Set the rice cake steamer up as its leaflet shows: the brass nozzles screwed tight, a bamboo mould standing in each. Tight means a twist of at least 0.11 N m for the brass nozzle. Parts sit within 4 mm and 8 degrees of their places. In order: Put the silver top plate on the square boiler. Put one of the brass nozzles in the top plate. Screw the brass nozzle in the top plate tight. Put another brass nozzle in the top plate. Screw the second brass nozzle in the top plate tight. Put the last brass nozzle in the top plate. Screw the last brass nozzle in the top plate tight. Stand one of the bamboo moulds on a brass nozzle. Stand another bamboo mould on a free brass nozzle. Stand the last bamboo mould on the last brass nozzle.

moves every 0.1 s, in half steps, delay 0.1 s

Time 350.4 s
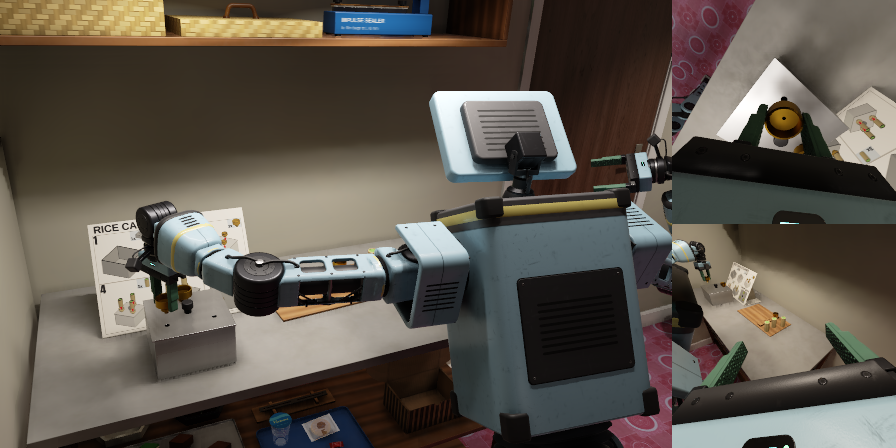C522 R673599599410526536526466590110e736661572 L406667530500600500421501562045e466624484

L502532499
L500524500
L500516500501508502500
L500508500500546500500
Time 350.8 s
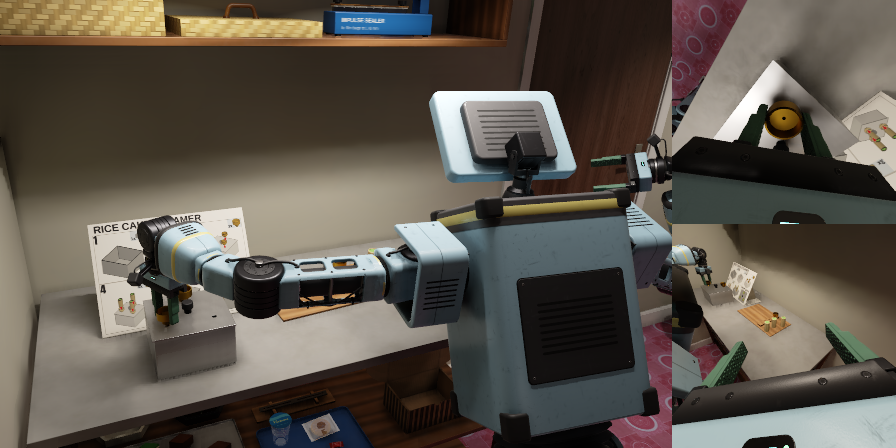C522 R673599599410526536526466590110e736661572 L405674530501600500421501561045e466625483

L500504500499586498500
L501504502499604498500
L501504502500608497500
L501504502500610497500
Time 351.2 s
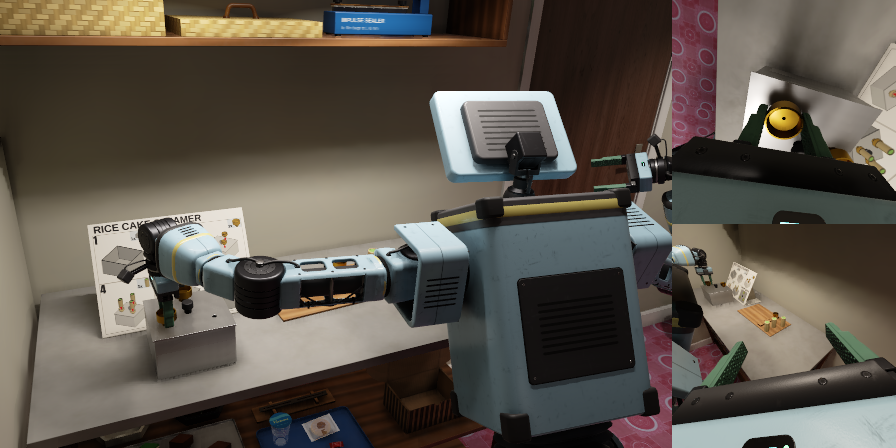C522 R673599599410526536526466590110e736661572 L405675530500600500464500593045e467625483

Re498500501 L500504500499610498500e498506504
L501504502499610498500
L501504502499610498500
L501504502499610498500
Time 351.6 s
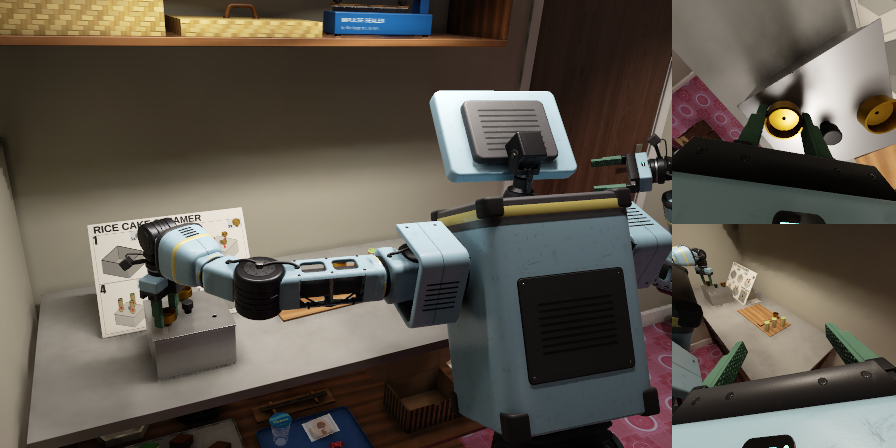C522 R673599599410526536526466590110e736661572 L405675530500600500544500590045e467625483

L501504502499608498500
L501502502499608498500
L501502502499610498500
L501502502499610498500
